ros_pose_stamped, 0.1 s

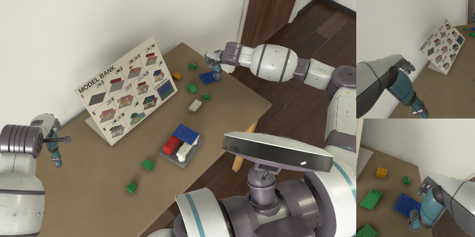R 883 -142 45, 0 0 -100, 100 8 0, 31, tips 24 22 136, 24 94 137, 8 54 92. L 498 552 332, 0 1 -100, -100 0 0, 119, tips 22 14 152, 30 -130 154, 6 -130 154. Base. Camera -93 308 1240, 53 -15 -84, -28 -96 0
right_pose: {position: {x: 0.8825, y: -0.1422, z: 0.0452}, orientation: {x: -0.677, y: -0.736, z: -0.001, w: 0.000}}
right_gripper: {position: 0.0312}
right_thumb: {thumb_x: 0.0237, thumb_y: 0.0225, thumb_z: 0.1357}
right_index: {index_x: 0.0241, index_y: 0.0936, index_z: 0.1368}
right_middle: {middle_x: 0.0085, middle_y: 0.0545, middle_z: 0.0925}
left_pose: {position: {x: 0.4976, y: 0.5520, z: 0.3323}, orientation: {x: -0.707, y: 0.707, z: 0.002, w: 0.002}}
left_gripper: {position: 0.1190}
left_thumb: {thumb_x: 0.0215, thumb_y: 0.0135, thumb_z: 0.1519}
left_index: {index_x: 0.0299, index_y: -0.1297, index_z: 0.1536}
left_middle: {middle_x: 0.0058, middle_y: -0.1302, middle_z: 0.1545}
base: {forward: 0.0000, left: 0.0000, turn_left: 0.000}

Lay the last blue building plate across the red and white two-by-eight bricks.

right_pose: {position: {x: 0.8827, y: -0.1381, z: 0.0232}, orientation: {x: -0.677, y: -0.736, z: -0.001, w: 0.000}}
right_gripper: {position: 0.0315}
right_thumb: {thumb_x: 0.0244, thumb_y: 0.0227, thumb_z: 0.1353}
right_index: {index_x: 0.0241, index_y: 0.0938, index_z: 0.1368}
right_middle: {middle_x: 0.0085, middle_y: 0.0545, middle_z: 0.0926}
left_pose: {position: {x: 0.4977, y: 0.5519, z: 0.3321}, orientation: {x: -0.707, y: 0.707, z: 0.002, w: 0.002}}
